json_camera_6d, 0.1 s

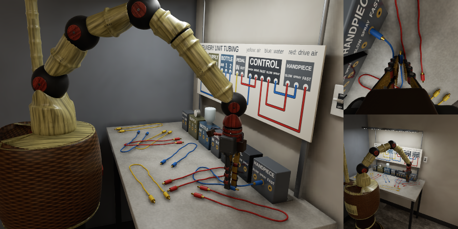R 200 237 949, 0 97 25, -59 20 -78, 13. Base. Camera 516, 2 -97 -26
{"arm": {"position": [0.200, 0.237, 0.949], "rotation": [0.810, 0.151, -0.566, -0.586, 0.203, -0.785], "gripper": 0.013}, "base": [0.000, 0.000, 0.000]}

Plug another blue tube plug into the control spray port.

{"arm": {"position": [0.191, 0.198, 0.953], "rotation": [0.887, 0.128, -0.444, -0.462, 0.221, -0.859], "gripper": 0.000}, "base": [0.000, 0.000, 0.000]}
